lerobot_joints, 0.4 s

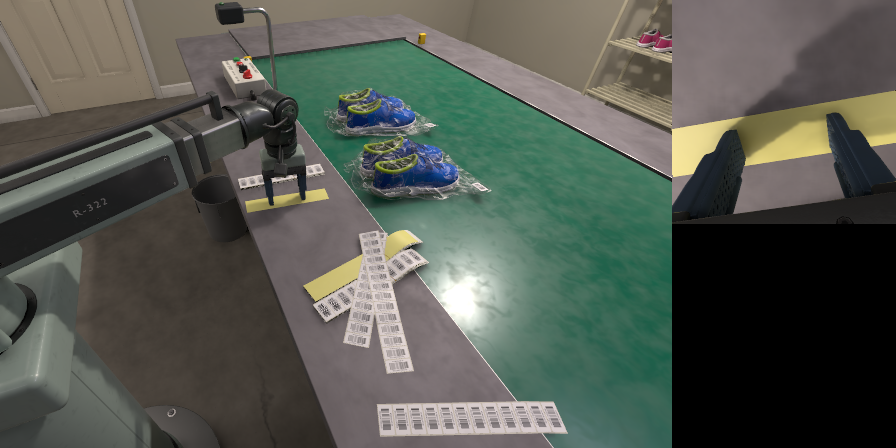R joints -21 91 15 62 0 -91 -61, 587 211 793, 0 0 -100, -99 14 0, 66. Camera 409 -478 1339, 30 68 -67, 91 -40 1
{"j1.pos": -21.4, "j2.pos": 91.1, "j3.pos": 14.8, "j4.pos": 62.2, "j5.pos": 0.0, "j6.pos": -91.1, "j7.pos": -60.6, "grip.pos": 70}

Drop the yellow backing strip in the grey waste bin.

{"j1.pos": -21.4, "j2.pos": 90.9, "j3.pos": 14.8, "j4.pos": 62.2, "j5.pos": 0.0, "j6.pos": -90.9, "j7.pos": -60.6, "grip.pos": 52}
